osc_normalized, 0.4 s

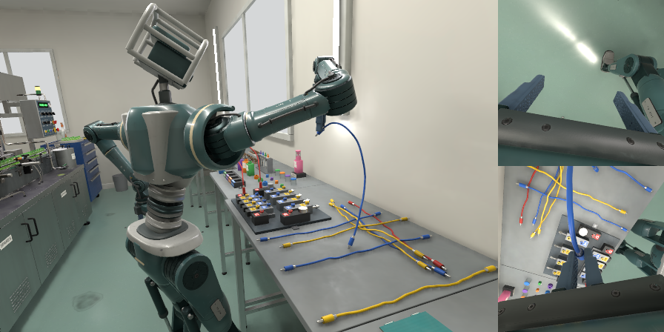R 450 -305 1235, -1 6 -100, -99 -11 0, 12. L 88 404 791, 0 -2 -100, 0 -100 2, 110. Base. Camera -429 -783 1332, 70 67 -22, 68 -73 -6

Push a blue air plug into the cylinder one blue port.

[0.054, 0.361, -0.431, -0.385, -0.140, 0.598, 1.00, 0.000, 0.000, 0.000, 0.000, 0.000, 0.000, -1.00, 0.000, 0.000, 0.000]
